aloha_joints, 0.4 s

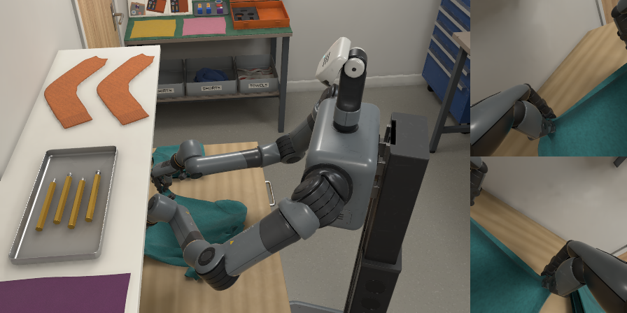R joints 25 16 -29 79 4 -56 33, 672 -135 60, 9 0 -100, 99 7 9, 0, tips 15 39 123, 24 51 125, 6 52 126, -13 47 121. L joints 46 37 -70 81 18 -51 72, 670 96 60, 8 -1 -100, -100 4 -8, 0, tips 15 -37 124, 24 -53 126, 6 -54 126, -13 -48 121. Torso joints 735. Base. Camera 49 1025 1273, 22 -74 -64, -96 -27 -2
[0.809, 0.642, -1.220, 1.418, 0.314, -0.891, 1.263, 0.00, 0.015, -0.037, 0.124, 0.024, -0.053, 0.126, 0.006, -0.054, 0.126, -0.013, -0.048, 0.121, 0.436, 0.273, -0.504, 1.370, 0.070, -0.972, 0.580, 0.00, 0.015, 0.039, 0.123, 0.024, 0.051, 0.125, 0.006, 0.052, 0.126, -0.013, 0.047, 0.121, 0.735, 0.000, 0.000, 0.000]

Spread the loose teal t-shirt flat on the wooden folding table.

[0.849, 0.560, -1.240, 1.254, 0.442, -0.851, 1.168, 0.00, 0.022, -0.078, 0.102, 0.022, -0.028, 0.113, 0.006, -0.040, 0.118, -0.013, -0.048, 0.121, 0.517, 0.243, -0.513, 1.198, 0.138, -0.953, 0.547, 0.00, 0.023, 0.076, 0.103, 0.022, 0.026, 0.112, 0.006, 0.039, 0.118, -0.013, 0.048, 0.120, 0.735, 0.000, 0.000, 0.000]
